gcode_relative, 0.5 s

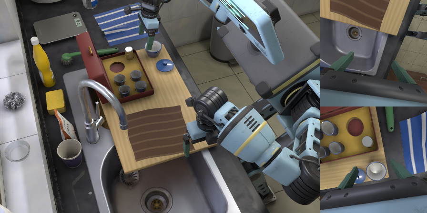R 464 -339 105, 18 0 -98, 1 -100 0, 92. L 456 248 151, -1 0 -100, -100 -1 1, 110. Base. Camera 784 821 1141, -20 -60 -77, -95 33 -1

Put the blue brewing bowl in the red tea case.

T1 G91 G1 X-27.4 Y-1.9 Z-1.3
